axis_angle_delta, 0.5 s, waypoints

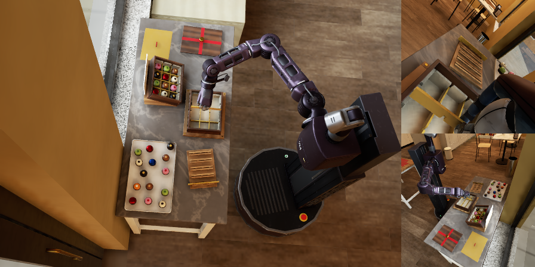R 451 -317 903, 5 5 -100, 32 94 7, 0, tips 13 34 105, 14 46 106, 5 37 58, -9 35 51, -18 33 47. Base. Camera 760 400 2683, -14 -32 -94, -98 20 8

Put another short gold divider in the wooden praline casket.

position: -0.1 0.0 -1.0; rotation: 0.10 -0.99 0.02 1.9; thumb: 0.1 0.5 -0.1; index: 0.1 -0.5 -0.2; middle: 0.0 0.0 0.0; ring: 0.0 0.0 0.0; little: 0.0 0.0 0.0
base: 0.0 0.0 0.0
